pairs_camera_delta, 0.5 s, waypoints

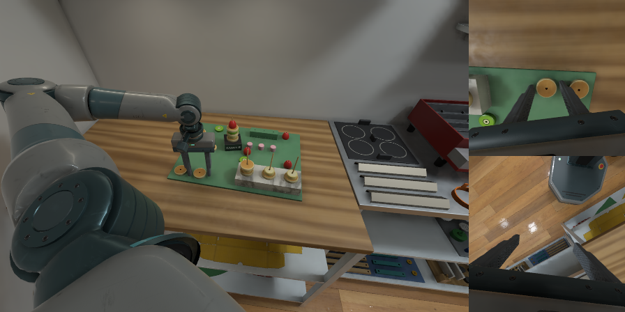R 465 230 251, 0 72 69, -68 -51 53, 128. L -127 58 739, 0 72 70, -100 -1 1, 59. Base. Head 47 44. Camera 579, 0 -72 -70

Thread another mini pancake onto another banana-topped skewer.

R: position x=+0 y=+0 z=+0 rotation rx=+0.1 ry=+0.0 rz=+0.0 | L: position x=+0 y=+0 z=+0 rotation rx=-0.1 ry=+0.0 rz=+0.0 grip=-14 | base forward=+0 left=+0 turn_left=+0.0 | head pan=-0.1 tilt=+0.0
